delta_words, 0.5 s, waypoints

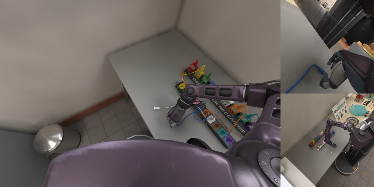R 178 611 142, -7 99 -9, -61 -11 -78, 15, tips 14 20 90, 14 59 92, 5 36 62, -8 34 55, -18 33 50. Base. Head 0 63. Camera 1433, 0 89 45, 100 0 0

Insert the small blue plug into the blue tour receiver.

R down 22 tipnear 1 cw 7 tipleft 2 open 1t500500500i500501500m500500500r500500500l500500500 B500500500 E501500
